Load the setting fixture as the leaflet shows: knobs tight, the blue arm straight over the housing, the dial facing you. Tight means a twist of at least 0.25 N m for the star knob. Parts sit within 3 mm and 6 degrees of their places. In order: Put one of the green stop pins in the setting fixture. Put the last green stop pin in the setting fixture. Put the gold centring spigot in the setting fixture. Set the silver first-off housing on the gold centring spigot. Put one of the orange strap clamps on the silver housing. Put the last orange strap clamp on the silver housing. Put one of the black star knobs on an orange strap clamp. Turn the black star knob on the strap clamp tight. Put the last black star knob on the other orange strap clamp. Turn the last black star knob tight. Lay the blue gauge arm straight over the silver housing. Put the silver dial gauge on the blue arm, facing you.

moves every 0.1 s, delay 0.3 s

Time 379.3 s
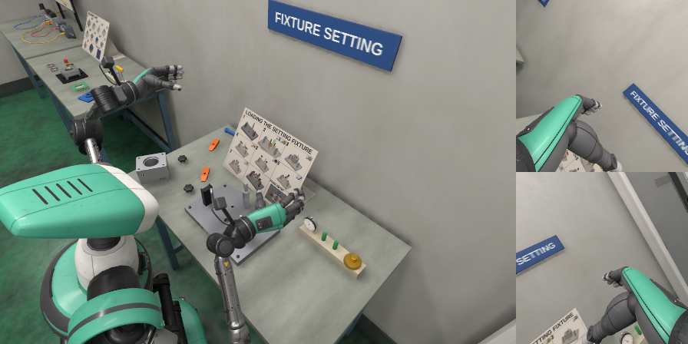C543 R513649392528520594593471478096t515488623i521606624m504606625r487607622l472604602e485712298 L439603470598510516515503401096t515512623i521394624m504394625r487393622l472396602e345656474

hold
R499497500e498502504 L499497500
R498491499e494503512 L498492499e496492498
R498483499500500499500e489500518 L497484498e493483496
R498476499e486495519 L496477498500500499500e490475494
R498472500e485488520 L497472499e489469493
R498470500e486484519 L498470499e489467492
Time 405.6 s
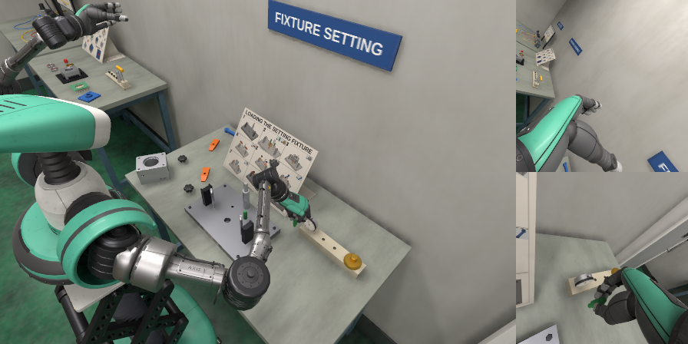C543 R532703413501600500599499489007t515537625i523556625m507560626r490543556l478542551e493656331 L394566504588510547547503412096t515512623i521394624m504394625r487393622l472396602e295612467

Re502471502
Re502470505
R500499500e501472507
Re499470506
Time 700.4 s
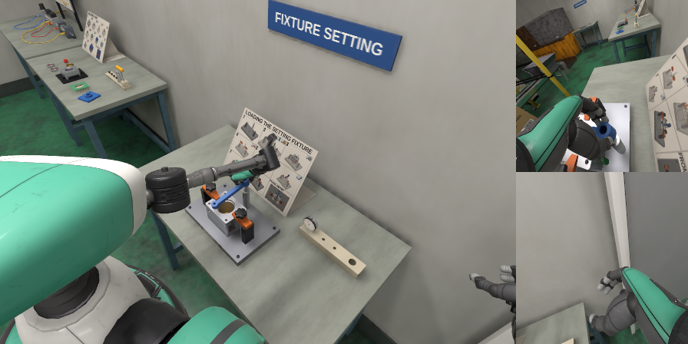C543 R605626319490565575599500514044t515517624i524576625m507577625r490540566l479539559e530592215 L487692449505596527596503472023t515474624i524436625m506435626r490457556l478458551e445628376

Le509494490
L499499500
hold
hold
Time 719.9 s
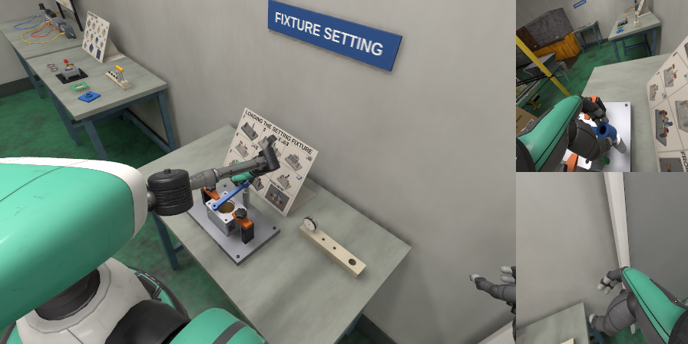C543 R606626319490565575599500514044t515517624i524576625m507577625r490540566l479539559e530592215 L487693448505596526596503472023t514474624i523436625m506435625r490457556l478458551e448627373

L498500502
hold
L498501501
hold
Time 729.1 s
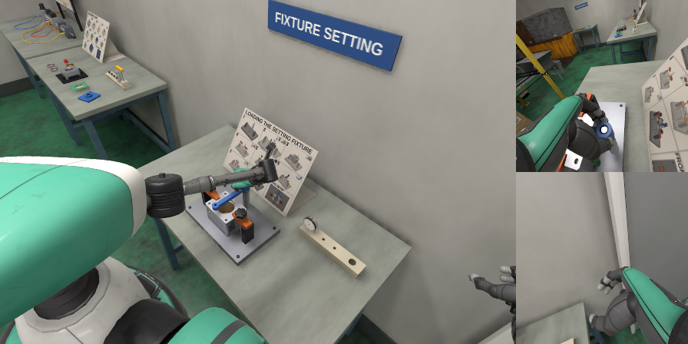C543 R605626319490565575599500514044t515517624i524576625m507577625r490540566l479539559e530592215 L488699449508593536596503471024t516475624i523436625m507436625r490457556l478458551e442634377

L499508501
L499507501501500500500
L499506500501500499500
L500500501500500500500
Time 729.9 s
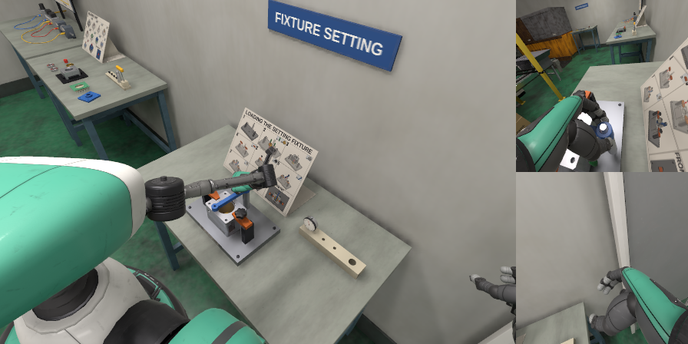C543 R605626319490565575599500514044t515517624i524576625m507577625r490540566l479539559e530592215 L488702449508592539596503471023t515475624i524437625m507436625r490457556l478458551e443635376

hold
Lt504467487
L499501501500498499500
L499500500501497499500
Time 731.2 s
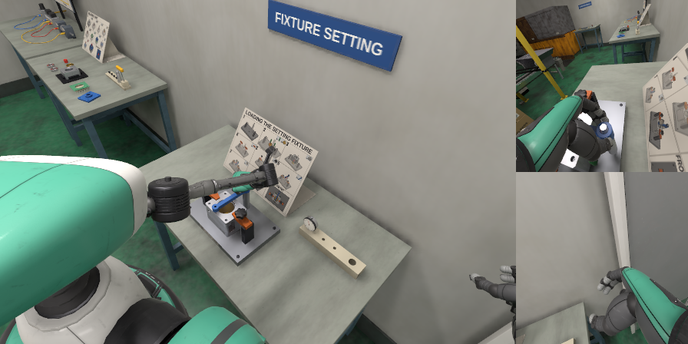C543 R606626319490565575599500514044t515517624i524576625m507577625r490540566l479539559e530592215 L488702449508592540597503474024t515475624i524437625m507436625r490457556l478458551e446634373

L499499500500500500500
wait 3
Lt504471490i497513495m499512496
Lt502487497i499506498m499505498
Lt500501500i501500500m500499500
Li501499500
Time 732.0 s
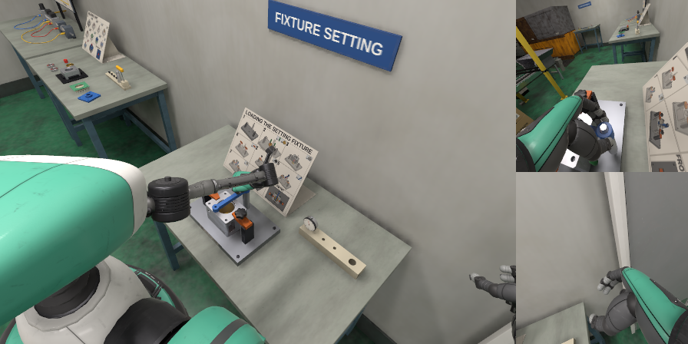C543 R606626319490565575599500514044t515517624i524576625m507577625r490540566l479539559e530592215 L488702449508592539596503474024t516475624i524437625m507436625r490457556l478458551e446634373

Lt500501500i500498500m500498500
L500500500t500501500i499497500m500498500
Lt500503499i500495500m500495500
Lt500506499i500491500m500492500r500502503l500501501
Lt500504500r500502506l501502505
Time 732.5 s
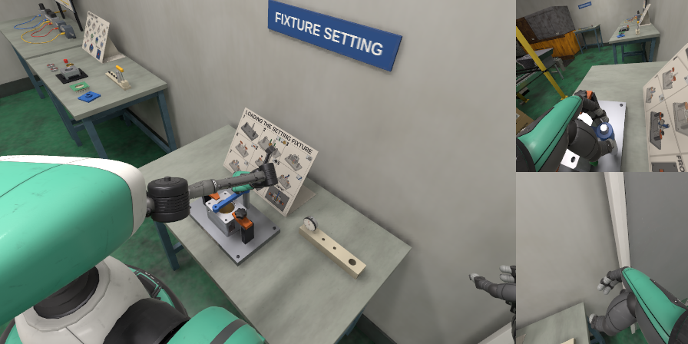C543 R605626319490565575599500514044t515517624i524576625m507577625r490540566l479539559e530592215 L488702449508592539597503474029t516478624i525435625m507434625r490457556l478458551e445634373

Lt500501500r500501504l501503505
Lt500498501m499498500r500500502l501502505
Lr500500502l500501504
Li499500500l500500503
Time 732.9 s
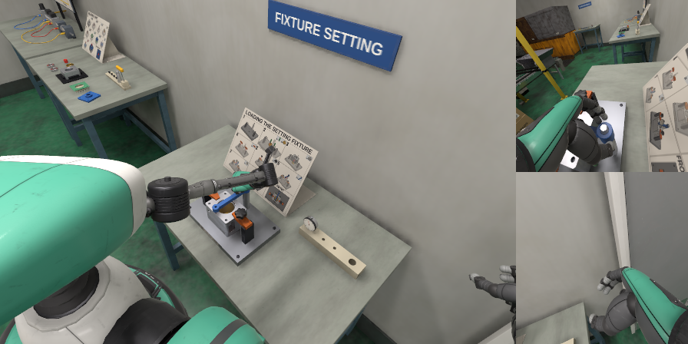C543 R605626319490565575599500514044t515517624i524576625m507577625r490540566l479539559e530592215 L488702449508592539597503474041t515483624i524427625m507427625r490459559l478459552e446634373

Lr500500502
Lr500500502l500500501
Lr500500502
L500497500r500500502e493503507
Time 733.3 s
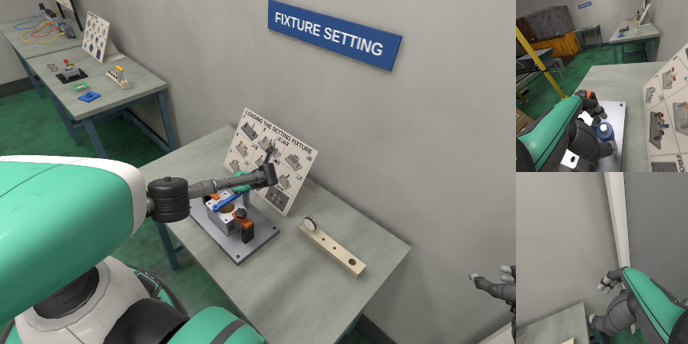C543 R605626319490565575599500514044t515517624i524576625m507577625r490540566l479539559e530592215 L488702449508592539597503474041t515481625i523425625m506425625r490459563l478461559e446634373

L499491497501499499500e476509522
L497486494e468510528
L496475490e467503528
L498465485r500501501e472496524
L510461482500503497500
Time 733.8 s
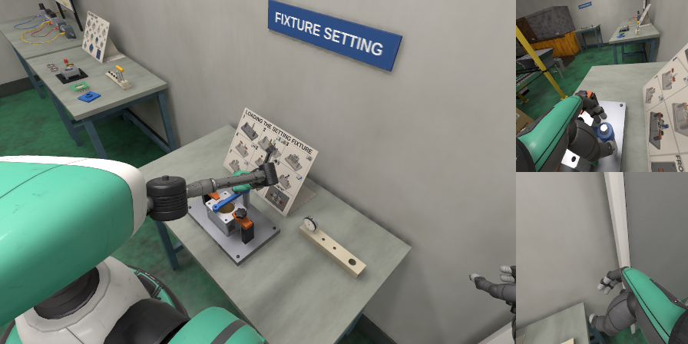C543 R606626319490565575599500514044t515517624i524576625m507577625r490540566l479539559e530592215 L488700448508591540597503475041t515481625i523425625m506425625r490459565l478461559e438636380

L526465481500507493500t500501500i500499500
L539473481500510489500t500506500i500493500m500494500
L543481481499512487500t500512500i500488500m500488500
L543487481499513486500t500513500i500488500m500487500
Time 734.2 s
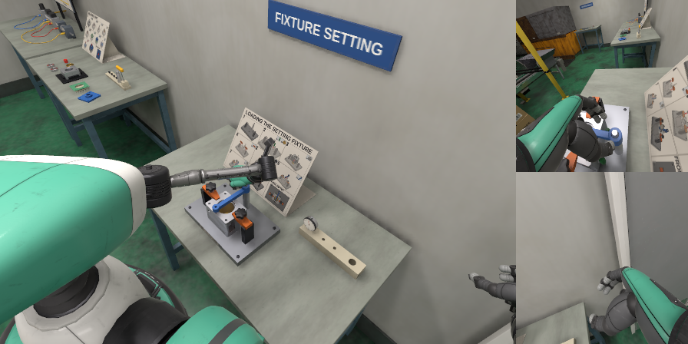C543 R605626319490565575599500514044t515517624i524576625m507577625r490540566l479539559e530592215 L489687443512591540596500472041t515481625i523425625m506425625r490460566l478461559e430634387

L541489482498514485500
L539490483498514485500e500498501
L538490484497513485500
L540490484496513485500
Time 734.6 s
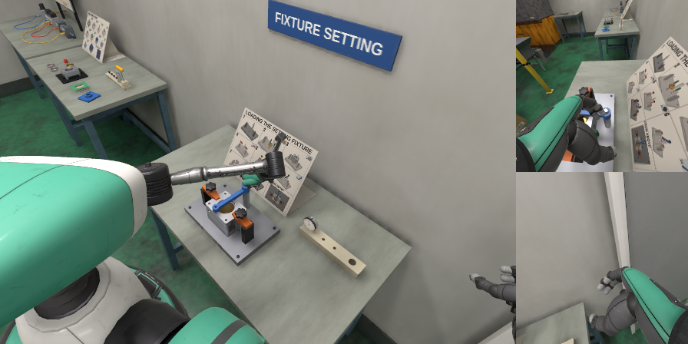C543 R606626319490565575599500514044t515517624i524576625m507577625r490540566l479539559e530592215 L505680436531588536590486459063t515492625i523414625m506414625r490460566l478461559e432633386

L542491483495513486500
L543494483496513487500
L542498482496511488500e514493492
L534506485496508491500e514491492
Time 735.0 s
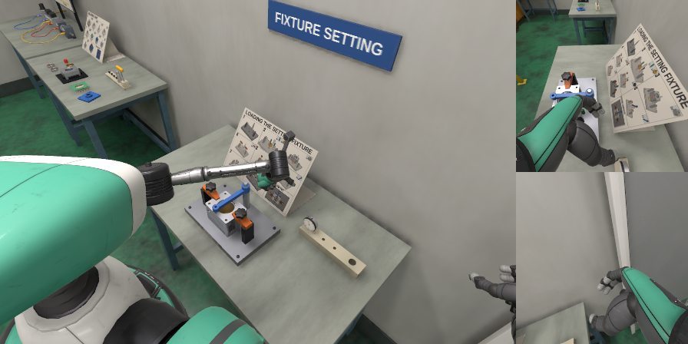C543 R605626319490565575599500514044t515517624i524576625m507577625r490540566l479539559e530592215 L524675427556579523574464444070t515496625i523411625m506410625r490460566l478461559e434633385

L524513491498505495500e512491492
L512513496499503498500e507496495
L504507499500501499500e502498499
Le499500501
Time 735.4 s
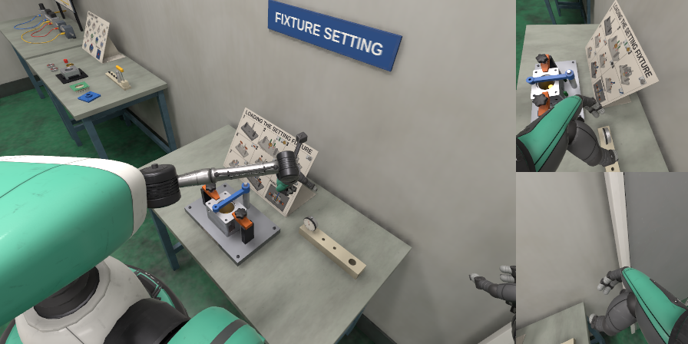C543 R605626319490565575599500514044t515517624i524576625m507577625r490540566l479539559e530592215 L538675421568572511561452437070t515496625i523411625m506410625r490460566l478461559e438631382

hold
hold
R500501500
R500505500e500504500 L500505500e501513496
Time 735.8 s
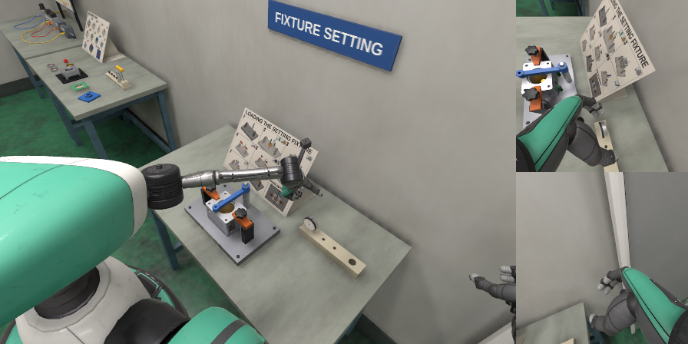C543 R605626319490565575599500514044t515517624i524576625m507577625r490540566l479539559e530592215 L542678420570571509559450436070t515496625i523411625m506410625r490460566l478461559e440630381

R500513500e500511501 L500513500e502528492
R500521500e500519501 L500523499e503540490
R500527501e500523501 L500528500e503542490
R500526501e500523501 L500528500500500500500e503539492
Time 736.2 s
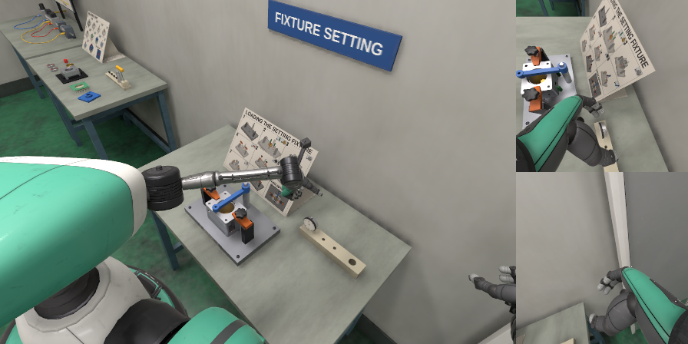C543 R605627319490565575599500514044t515517624i524576625m507577625r490540566l479539559e530592215 L542679420570571509558450436070t515496625i523411625m506410625r490460566l478461559e440631380

R500524500e500522501 L500525500e502535493
R500521500e499521501 L500522500e502532495
R499520500e499521501 L500520500e502531496
R499520500e499521501 L500521500e503532495
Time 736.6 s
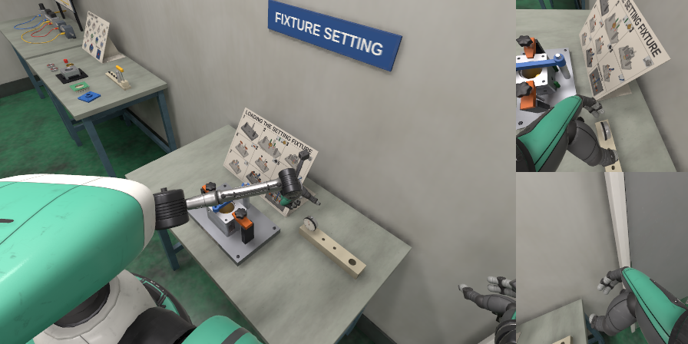C543 R606639319490565575599500514044t515517624i524576625m507577625r490540566l479539559e530602215 L542692419570571508559450436070t515496625i523411625m506410625r490460566l478461559e442650376

R500520500e499522501 L500521500e503532495
R500521500e499522501 L500521500e503533493
R500519500e499521501 L500518500e504533492
R500514499e498521500 L499514500e505532491
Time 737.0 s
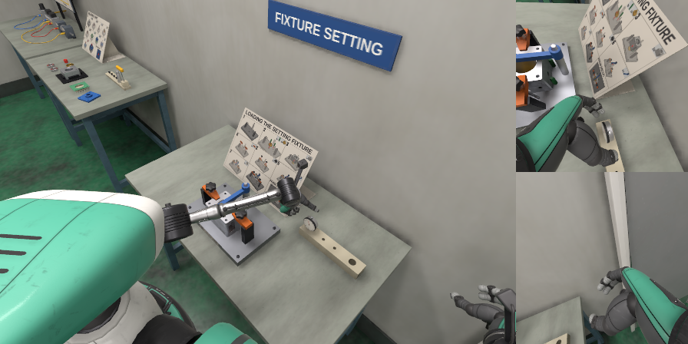C543 R605647319490565575599500514044t515517624i524576625m507577625r490540566l479539559e530611216 L542701420570571508559450436070t515496625i523411625m506410625r490460566l478461559e442663374

Re498514500 L500505500e506522491
R499500499
hold
hold
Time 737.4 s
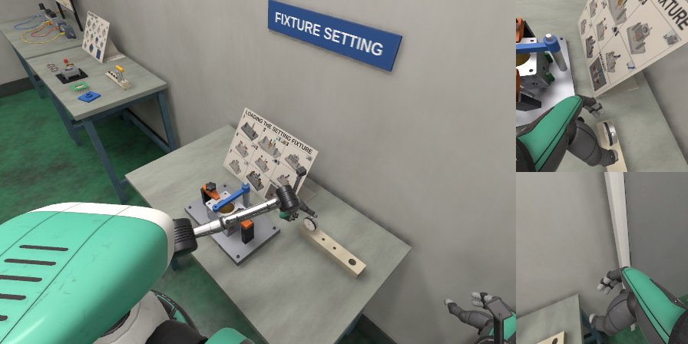C543 R606653319490565575599500514044t515517624i524576625m507577625r490540566l479539559e530617216 L541706420570571508558450436070t515496625i523411625m506410625r490460566l478461559e444673371

hold
hold
L503510500
L507519500e503494502
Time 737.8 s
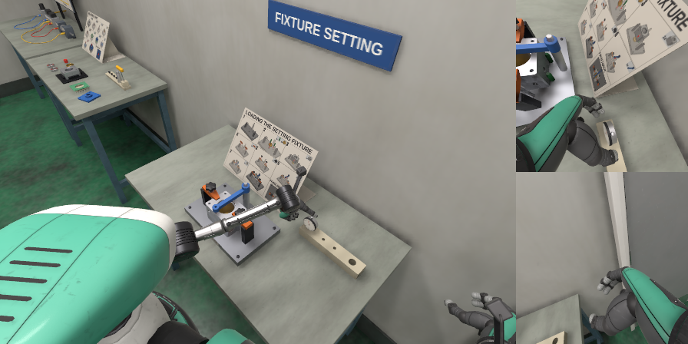C543 R605653319490565575599500514044t515517624i524576625m507577625r490540566l479539559e529618216 L542705420570571509558450436070t515496625i523411625m506410625r490460566l478461559e445675370

L510525499e505490502
L510525501500500501500e507486502
L509523500e509486498
L507518502e508487497
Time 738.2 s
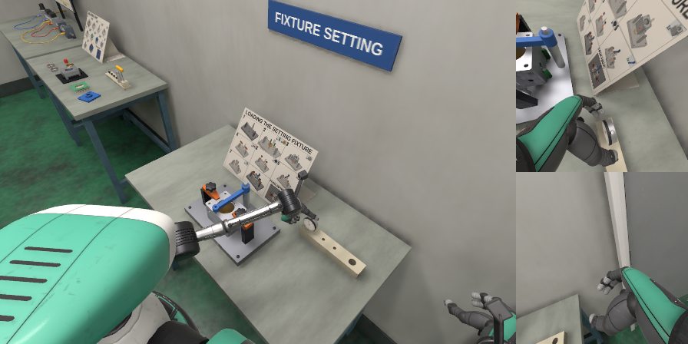C543 R605653319490565575599500514044t515517624i524576625m507577625r490540566l479539559e529618216 L544710419570571509559450436070t515496625i523411625m506410625r490460566l478461559e445674370

L505512501e506490498
L502509500e504493499
L501505500e502496500
L501502501e501495499
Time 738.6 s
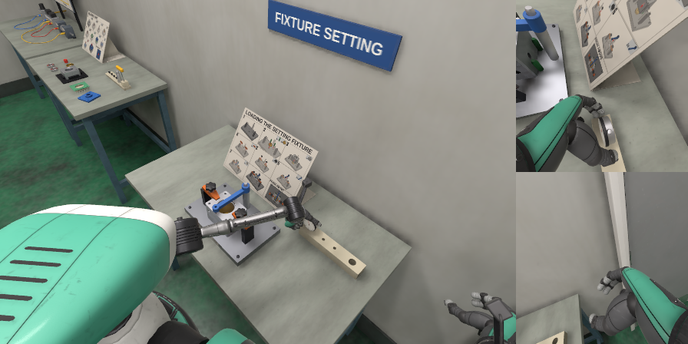C543 R605653319490565575599500514044t515517624i524576625m507577625r490540566l479539559e529618216 L547719420569571509559450436070t515496625i523411625m506410625r490460566l478461559e449669370

hold
hold
hold
Lt500499500i500503500m500503500
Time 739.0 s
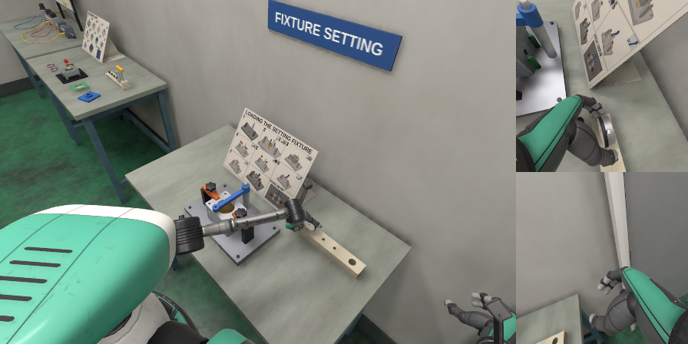C543 R605653319490565575599500514044t515517624i524576625m507577625r490540566l479539559e529618216 L548721420570571509559450436070t515496625i523411625m506411625r490460566l478461559e450666369

Lt500496500i500505500m500505500
Li500505500m500501500
L500500499t500496500i500505500m500499500
Lt500497500i500505500m500499500
Lt499497500i500505500
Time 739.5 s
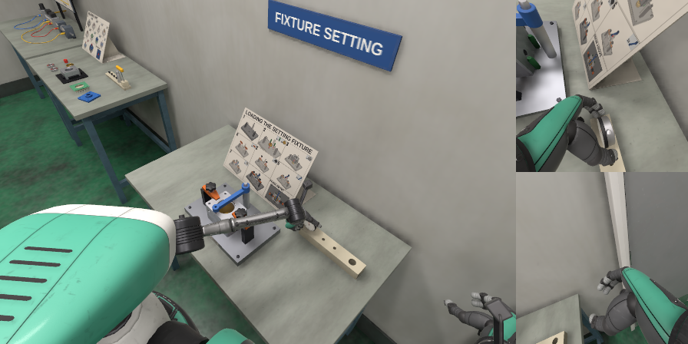C543 R605653319490565575599500514044t515517624i524576625m507577625r490540566l479539559e529618216 L548721420569571509559451436065t515494625i523415625m506412625r490460566l478461559e450666369

Lt499497500i500505500
Lt500497500i500505500
Lt500497500i500501500
Lt500500499m500501500
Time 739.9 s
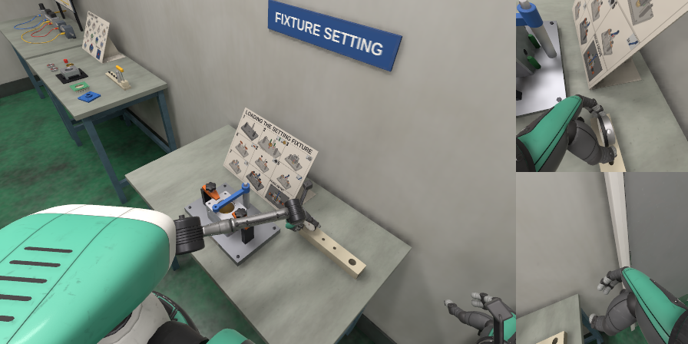C543 R605653319490565575599500514044t515517624i524576625m507577625r490540566l479539559e529618216 L548721420569572509559451436059t515490625i523421625m506410625r490460566l478461559e450666369

Lt501492499i500504499m500505499r500499498l501500499
Lt501484498i499509499m500509499r500500497l501499497
Lt501480497i499512498m500512498r500500497
Lm500511499r500500497l501500497
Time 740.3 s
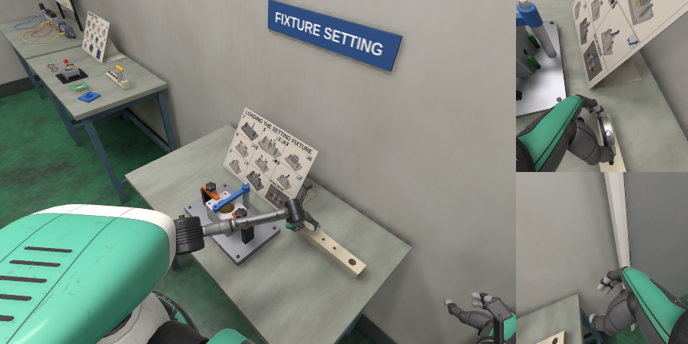C543 R605653319490565575599500514044t515517624i524576625m507577625r490540566l479539559e529618216 L548721420569572508559450436057t515489624i524422625m506410625r490460566l478461559e450666369

Lt501480497i499517497m500508499r500500497l500500498
Lt502479497i499518497r500500497l500500498
Lr500500497l500499498
Li498516497r500500497l500499498
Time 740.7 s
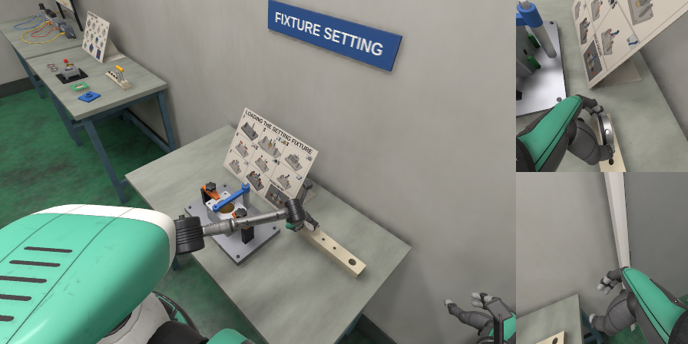C543 R605653319490565575599500514044t515517624i524576625m507577625r490540566l479539559e529618216 L548721420569571508559450436049t514485624i524422625m507420624r490460562l479461555e450666369

L500495500
L500486500t503478496r500499498l500499498e496497507
L500475501500500499500e493495513
L498470501e492493516
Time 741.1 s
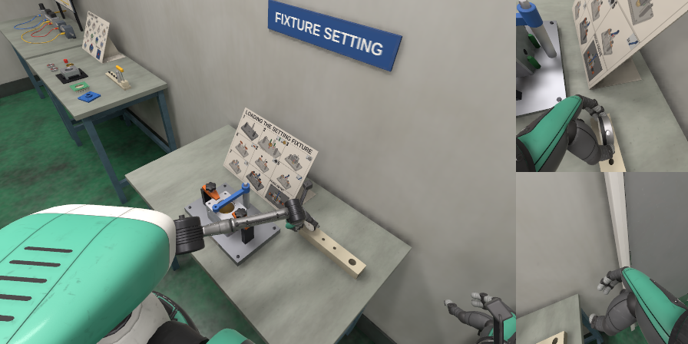C543 R605653319490565575599500514044t515517624i524576625m507577625r490540566l479539559e529618216 L548721420569572508559450436048t514485624i524424625m507421624r490460559l479460553e450666369

L492464501t504478496r499499499l500499499e486493521
L482459501e475492531
L470458502e465495538
L459465503i498516497r500498499e458501536
